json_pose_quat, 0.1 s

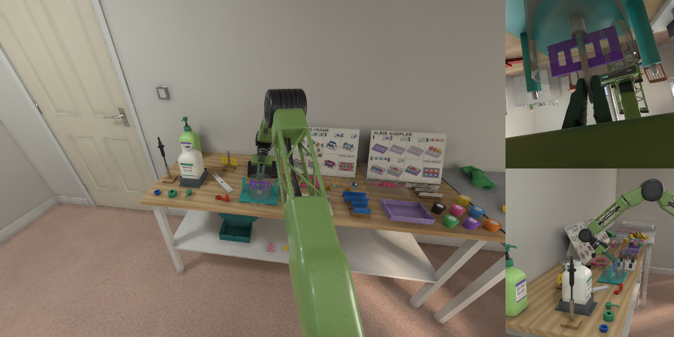R 825 -31 110, -74 27 -61, -34 -94 0, 11. Base. Head -12 33. Camera 27 176 718, 82 -17 -54, -21 -98 0
{"arm": {"position": [0.825, -0.031, 0.110], "rotation": [0.077, -0.885, 0.155, 0.433], "gripper": 0.011}, "base": [0.000, 0.000, 0.000], "head": [-0.209, 0.576]}

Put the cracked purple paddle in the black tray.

{"arm": {"position": [0.825, -0.031, 0.115], "gripper": 0.000}, "head": [-0.207, 0.576]}
